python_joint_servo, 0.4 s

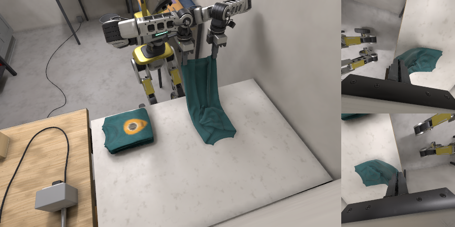R joints 128 13 -96 93 121 -91 -3, 377 8 248, 10 -1 -100, -98 14 -10, 4. L joints 122 43 -91 105 114 -101 -34, 400 165 247, 9 -1 -100, 99 -14 9, 4. Torso joints 283. Base. Camera 1007 -344 856, -52 22 -83, 43 90 -3
right.servo_j([2.228, 0.221, -1.667, 1.617, 2.113, -1.596, -0.057])
right.gripper.move(0.004)
left.servo_j([2.130, 0.755, -1.594, 1.830, 1.984, -1.754, -0.602])
left.gripper.move(0.004)
torso.move(0.283)
base.move(0.000, 0.000, 0.000)

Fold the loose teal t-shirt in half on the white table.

right.servo_j([2.223, 0.219, -1.670, 1.609, 2.112, -1.596, -0.064])
right.gripper.move(0.000)
left.servo_j([2.125, 0.752, -1.596, 1.821, 1.982, -1.754, -0.609])
left.gripper.move(0.000)
base.move(0.017, 0.000, 0.000)
